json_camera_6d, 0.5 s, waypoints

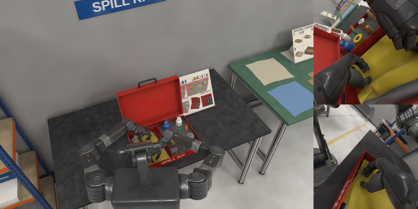R -16 357 1679, -3 72 69, -93 24 -28, 18, tips 15 30 125, 24 63 126, 6 63 125, -10 40 66, -21 39 60. L -84 250 1786, -2 72 69, -93 24 -28, 18, tips 15 -30 124, 24 -64 126, 6 -64 126, -10 -40 66, -21 -39 60. Base. Camera 1484, -5 -70 -71
{"right": {"position": [-0.016, 0.357, 1.679], "rotation": [0.369, 0.652, -0.663, -0.929, 0.238, -0.283], "gripper": 0.018, "thumb": [0.015, 0.030, 0.125], "index": [0.024, 0.063, 0.126], "middle": [0.006, 0.063, 0.125], "ring": [-0.010, 0.040, 0.066], "little": [-0.021, 0.039, 0.060]}, "left": {"position": [-0.084, 0.250, 1.786], "rotation": [0.367, 0.650, -0.665, -0.930, 0.242, -0.276], "gripper": 0.018, "thumb": [0.015, -0.030, 0.124], "index": [0.024, -0.064, 0.126], "middle": [0.006, -0.064, 0.126], "ring": [-0.010, -0.040, 0.066], "little": [-0.021, -0.039, 0.060]}, "base": [0.000, 0.000, 0.000]}

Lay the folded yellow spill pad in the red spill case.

{"right": {"position": [-0.017, 0.359, 1.677], "rotation": [0.369, 0.651, -0.664, -0.929, 0.236, -0.284], "gripper": 0.018, "thumb": [0.017, 0.031, 0.124], "index": [0.024, 0.064, 0.125], "middle": [0.006, 0.063, 0.125], "ring": [-0.010, 0.040, 0.066], "little": [-0.021, 0.040, 0.059]}, "left": {"position": [-0.085, 0.253, 1.785], "rotation": [0.367, 0.655, -0.660, -0.930, 0.244, -0.275], "gripper": 0.019, "thumb": [0.015, -0.031, 0.124], "index": [0.024, -0.064, 0.126], "middle": [0.006, -0.064, 0.126], "ring": [-0.010, -0.040, 0.066], "little": [-0.021, -0.039, 0.059]}, "base": [0.000, 0.000, 0.000]}
